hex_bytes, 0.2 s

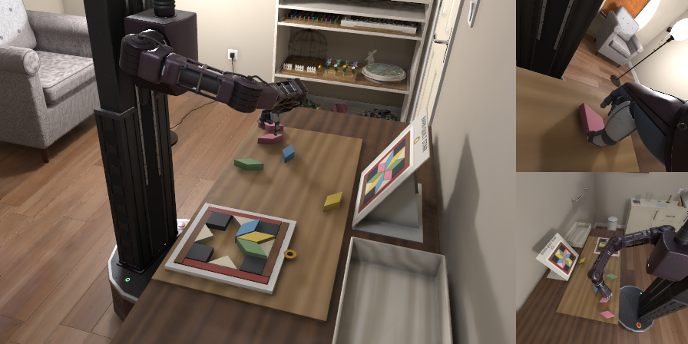R 66 756 1465, 0 100 0, -68 0 73, 31, tips 13 9 104, 13 69 105, 5 36 62, -8 34 56, -18 33 50. Base. Camera 824, 2 54 84, 100 -3 0

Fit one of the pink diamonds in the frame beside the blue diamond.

8008008008008008009DB8008008008008008008008008008008008008008008007C18E37C9
